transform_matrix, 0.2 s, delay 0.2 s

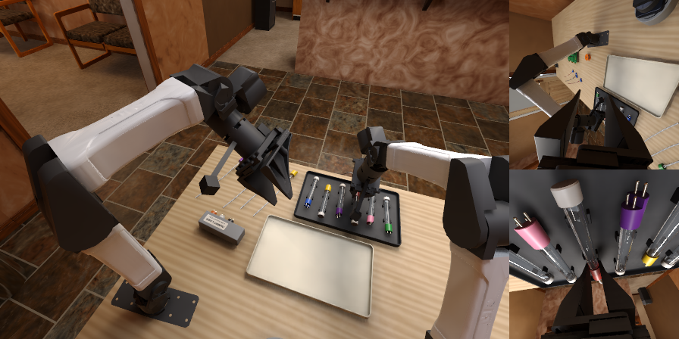R 489 -164 821, 44 -1 -90, 5 100 1, 17. L 215 50 1082, -16 -79 -60, 18 57 -80, 45. Camera -81 20 1448, 68 18 -71, 25 -97 0
right matrix: -0.895 0.055 0.442 0.489 0.054 0.998 -0.015 -0.164 -0.442 0.011 -0.897 0.821; gripper: 0.017
left matrix: -0.971 0.178 -0.158 0.215 0.233 0.573 -0.786 0.050 -0.049 -0.800 -0.598 1.082; gripper: 0.045

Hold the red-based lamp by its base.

right matrix: -0.895 0.054 0.442 0.490 0.053 0.998 -0.016 -0.164 -0.442 0.009 -0.897 0.818; gripper: 0.035
left matrix: -0.971 0.178 -0.159 0.215 0.233 0.574 -0.785 0.050 -0.048 -0.800 -0.599 1.082
